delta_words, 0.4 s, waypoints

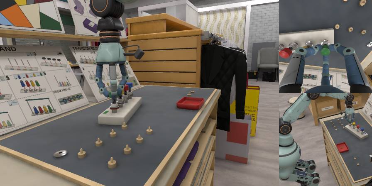R -86 118 565, -1 100 0, -75 -1 -67, 21, tips 0 -19 146, 16 9 146, -15 10 147. Base. Camera 221, -1 21 98, 100 4 0

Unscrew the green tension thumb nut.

R up 1 ccw 56 close 15t500507497i490494495m510493495 B500500500
